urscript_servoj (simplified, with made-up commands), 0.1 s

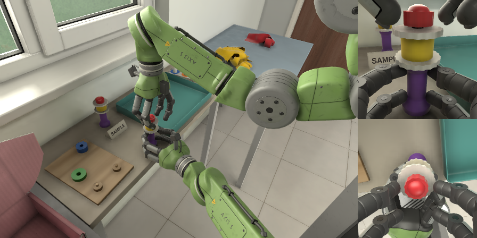R joints 26 -37 88 60 117 152 -140, 384 -341 118, -5 4 -100, -63 -78 0, 36, tips 18 -26 147, 18 26 147, -18 25 147, -18 -25 147. L joints -67 11 1 61 55 24 26, 394 -348 36, 65 -75 -10, -75 -66 0, 17, tips 18 16 146, 18 -17 145, -18 -19 146, -18 18 146. Torso joints 661. Base. Camera 322 164 548, -1 -76 -65, -100 -3 6
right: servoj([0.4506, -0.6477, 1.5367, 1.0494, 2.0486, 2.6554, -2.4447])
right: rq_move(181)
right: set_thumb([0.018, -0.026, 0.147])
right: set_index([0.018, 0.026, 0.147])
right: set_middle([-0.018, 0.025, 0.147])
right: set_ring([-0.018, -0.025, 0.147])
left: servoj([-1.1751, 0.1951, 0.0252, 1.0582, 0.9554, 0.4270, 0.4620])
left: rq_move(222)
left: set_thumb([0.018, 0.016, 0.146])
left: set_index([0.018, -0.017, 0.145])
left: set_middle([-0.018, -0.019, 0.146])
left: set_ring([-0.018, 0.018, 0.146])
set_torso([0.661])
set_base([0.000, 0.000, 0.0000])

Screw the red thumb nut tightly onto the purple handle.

right: servoj([0.4529, -0.6684, 1.5803, 1.0072, 2.0561, 2.6145, -2.8329])
right: set_middle([-0.018, 0.026, 0.147])
left: servoj([-1.1752, 0.1942, 0.0257, 1.0593, 0.9557, 0.4270, 0.4619])
left: rq_move(251)
left: set_thumb([0.019, -0.016, 0.127])
left: set_index([0.017, 0.028, 0.113])
left: set_middle([-0.019, 0.027, 0.115])
left: set_ring([-0.019, -0.025, 0.119])
set_base([0.000, 0.000, -0.0001])
